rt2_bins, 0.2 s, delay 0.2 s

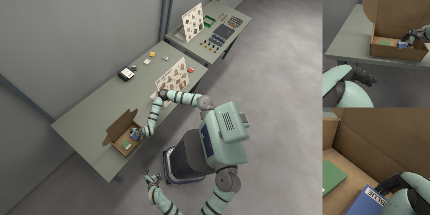R 546 -181 812, 16 16 -97, 71 -71 0, 65, tips 12 0 104, 18 77 105, 4 78 106. L 427 129 946, -53 -52 -67, -85 34 40, 81, tips 13 10 103, 17 -85 106, 3 -89 106. Base. Camera 514 237 2045, -15 -47 -87, -99 11 11

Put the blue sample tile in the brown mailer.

0 128 128 139 128 128 128 38 129 127 128 128 129 127 128 130 127 128 128 128 128 128 128 0 128 128 128 128 128 128 128 128 128 128 128 128
